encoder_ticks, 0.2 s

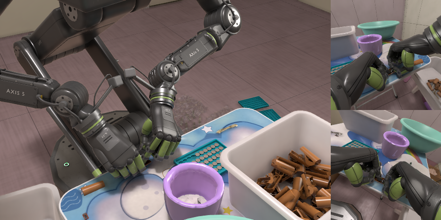R joints -18 48 -21 121 17 -43 56, 339 -214 7, 4 35 -94, 100 -9 1, 0, tips 17 40 104, 20 51 106, 7 44 66, -10 42 59, -21 40 54. L joints 33 10 -88 92 -15 -41 101, 342 -188 15, -1 -60 -80, -94 28 -20, 0, tips 21 -44 80, 17 -47 124, 6 -44 75, -10 -40 66, -22 -39 60. Torso joints 236. Camera 827 -602 624, -57 57 -59, 71 71 0
1844,2590,1805,3422,2241,1564,2690,0,17,40,104,20,51,106,7,44,66,-10,42,59,-21,40,54,2418,2166,1045,3096,1880,1580,3194,0,21,-44,80,17,-47,124,6,-44,75,-10,-40,66,-22,-39,60,236

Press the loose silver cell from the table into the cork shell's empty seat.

1846,2588,1804,3421,2240,1563,2689,0,19,48,99,22,43,102,7,44,63,-10,43,56,-21,41,52,2411,2163,1041,3074,1876,1584,3195,0,21,-45,81,15,-56,127,6,-44,75,-10,-40,66,-22,-38,61,236
